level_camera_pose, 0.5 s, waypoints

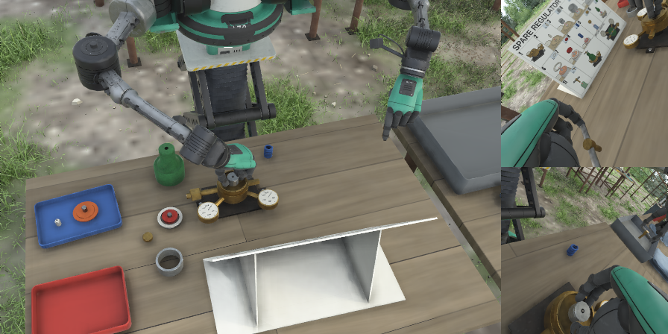R -7 891 717, -1 100 0, 77 1 64, 25, tips 14 25 124, 25 65 125, 6 65 126, -10 43 55, -22 42 50. L 382 840 857, 0 100 1, 32 -1 95, 43, tips 15 -8 125, 15 -85 125, 6 -45 63, -10 -43 56, -22 -42 51. Base. Camera 982, 3 76 64, 100 -4 0
R498723429499600500577501564025t500500500i500500500m500500500r500500500l500500500 L596710464500600501532499595043t500500500i500500500m500500500r500500500l500500500 B500500500

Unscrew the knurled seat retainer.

R498723429500600500595500469033t500497500i499505500m500506499r500497508l501497506 L595710464500600501532499595028t501487500i502512500l501501500
